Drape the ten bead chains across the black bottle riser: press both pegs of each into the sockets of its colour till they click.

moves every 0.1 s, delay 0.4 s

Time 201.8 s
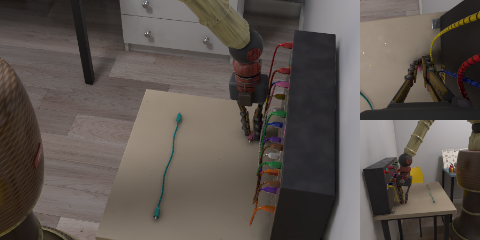C547 R548773501513599494595486472012e471625486

R485448467500465505500
R488455464499461506500
R491461465498459507500
R492463467497458506500
R491464467497458505500
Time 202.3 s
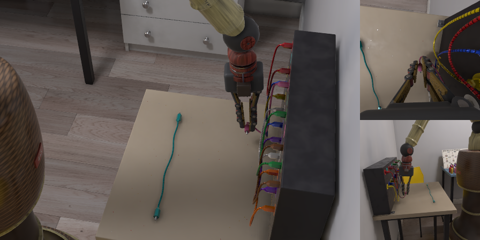C547 R542756494512599497599488497012e466610482

R490462466497458504500
R489460463497459502500
R490458461498459501500
R493456457499463501500
R500457456499469501500
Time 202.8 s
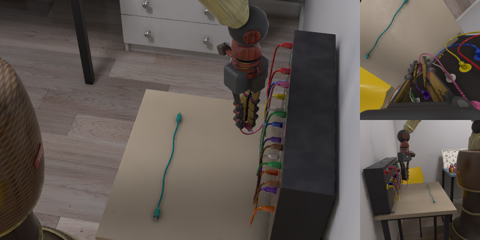C547 R538737477504600500575498566012e460595470

R513466463499481501500
R525477473
R525490484
R519496492
R508498497
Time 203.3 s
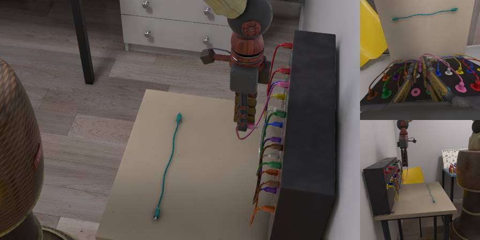C547 R536715456503600500521500598012e451581459

hold
hold
hold
hold
R500499499
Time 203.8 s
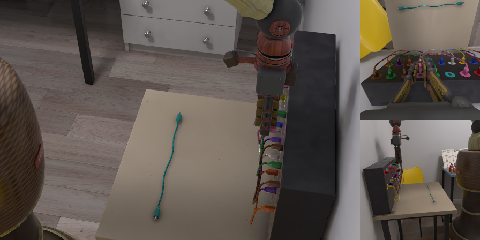C547 R546712450502600499518501598012e455584456

hold
hold
hold
hold
hold
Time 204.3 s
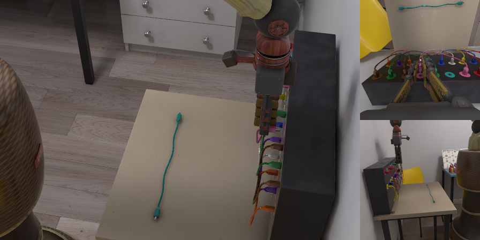C547 R545712450502600499518501598012e455584456

hold
hold
hold
hold
hold
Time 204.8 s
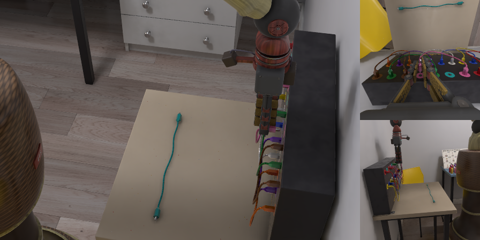C547 R545712450502600499518500598012e455584456

R501498498501499500500
R504498498
R506499497500499500500
R507499498
R507498498
R507496498
